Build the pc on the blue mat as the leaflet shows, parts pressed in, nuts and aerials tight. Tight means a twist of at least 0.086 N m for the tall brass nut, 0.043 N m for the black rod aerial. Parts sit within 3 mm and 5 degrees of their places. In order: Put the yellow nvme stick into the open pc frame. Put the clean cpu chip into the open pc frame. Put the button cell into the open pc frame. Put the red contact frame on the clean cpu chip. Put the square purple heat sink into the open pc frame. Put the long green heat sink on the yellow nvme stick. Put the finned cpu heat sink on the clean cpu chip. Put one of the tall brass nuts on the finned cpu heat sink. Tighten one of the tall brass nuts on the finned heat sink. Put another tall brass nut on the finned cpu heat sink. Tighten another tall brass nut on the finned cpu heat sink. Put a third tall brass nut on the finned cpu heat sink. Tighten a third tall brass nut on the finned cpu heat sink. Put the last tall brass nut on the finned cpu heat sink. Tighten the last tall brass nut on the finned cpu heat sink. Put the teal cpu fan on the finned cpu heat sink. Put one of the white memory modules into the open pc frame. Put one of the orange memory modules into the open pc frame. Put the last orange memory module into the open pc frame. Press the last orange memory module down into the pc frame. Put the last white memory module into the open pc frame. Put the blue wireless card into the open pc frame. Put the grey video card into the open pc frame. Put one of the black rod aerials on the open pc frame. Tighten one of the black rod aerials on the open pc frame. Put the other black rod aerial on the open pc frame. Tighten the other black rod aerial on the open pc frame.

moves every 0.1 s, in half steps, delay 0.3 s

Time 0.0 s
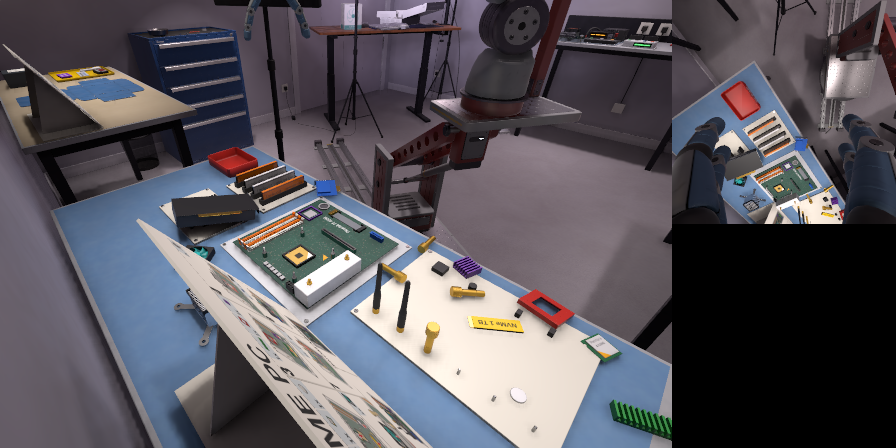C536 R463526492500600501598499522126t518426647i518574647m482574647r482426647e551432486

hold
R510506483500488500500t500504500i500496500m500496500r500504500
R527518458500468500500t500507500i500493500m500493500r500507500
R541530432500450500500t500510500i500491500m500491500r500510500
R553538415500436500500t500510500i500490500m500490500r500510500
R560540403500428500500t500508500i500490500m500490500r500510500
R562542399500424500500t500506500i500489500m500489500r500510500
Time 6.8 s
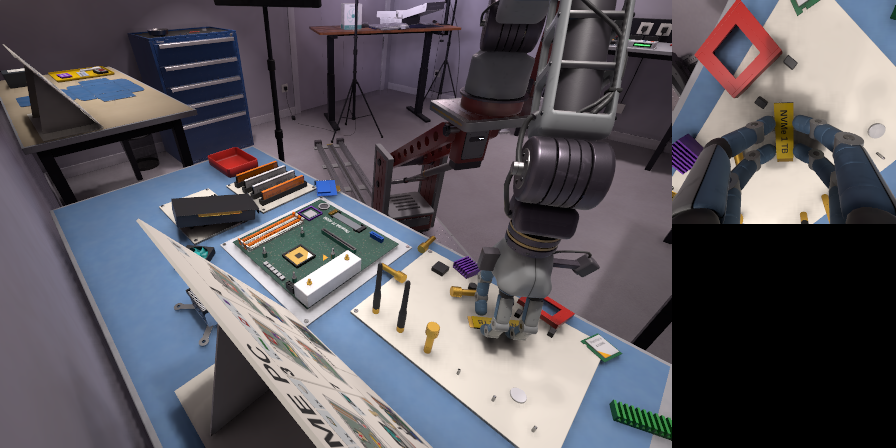C536 R560607330500600500486500401016t518484647i518517647m482517646r482483647e579475391

Rt500507497i500491496m500493497r500507497
Rt500508497i500490496m500492496r500509496
Rt500506498i500490497m500492497r500509497
Rt500506497i500490496m500491496r500510496
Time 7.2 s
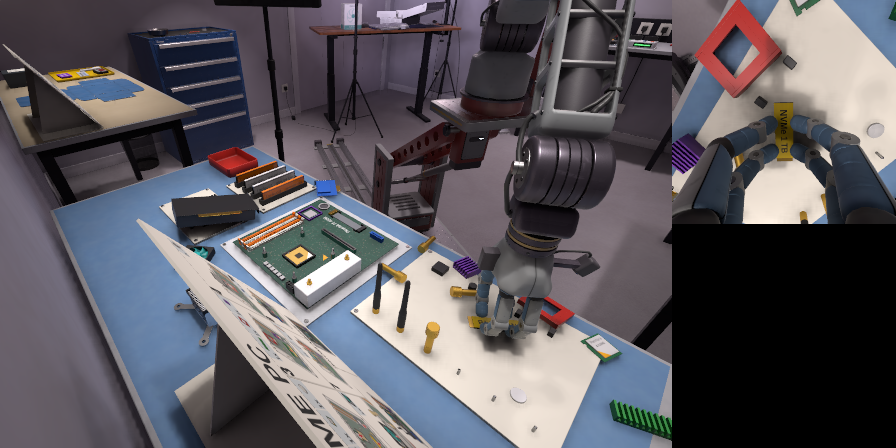C536 R560607330500600500486500401012t518487647i518515647m482514647r482486647e579475391

Ri500489496m500489496r500511496
Rt500508497i500488495m500488495r500512495
R498496503500502500500i500486494m500487494r500514494
R490470513
R474448529500506500500
R450458559500516500500
R431482585500522500500
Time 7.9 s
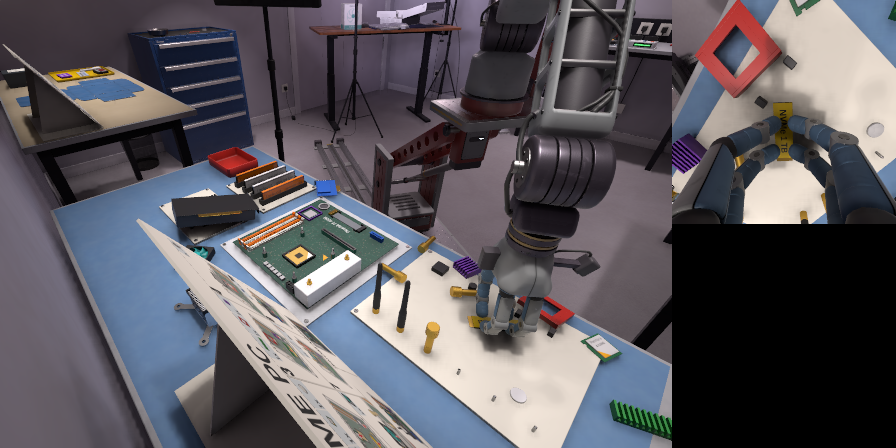C536 R560606330500600500486500401006t518490646i518512646m482513646r482487646e579475391

R421494598500526500500
R419498601503526499500
R419500601503528499500
R417500600500528500500
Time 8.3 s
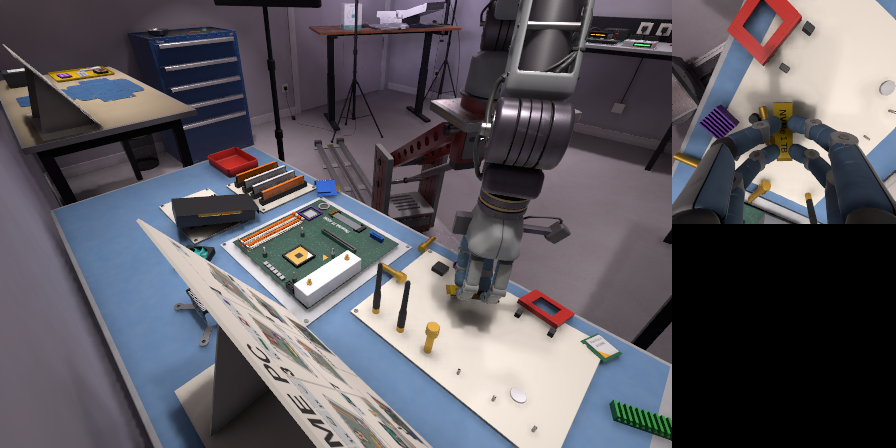C536 R551599342500600499476499403006t518490646i518512646m482513646r482487646e574465399

R419500601500528500500
R417500600502530501500
R418500599502530501500
R421500598502530501500
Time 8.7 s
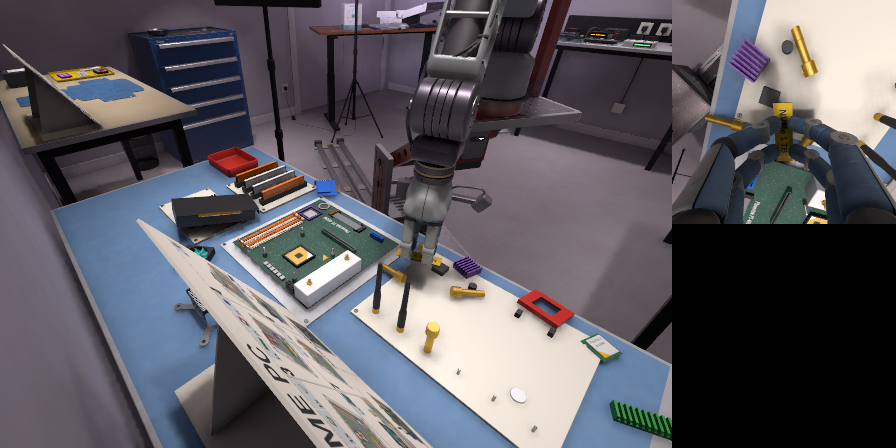C536 R533599364500600500457500410006t518490646i518512646m482512646r482487646e562459410

R427500592500530500500
R436504581500526500500
R451512562502518501500
R468518539502512501500
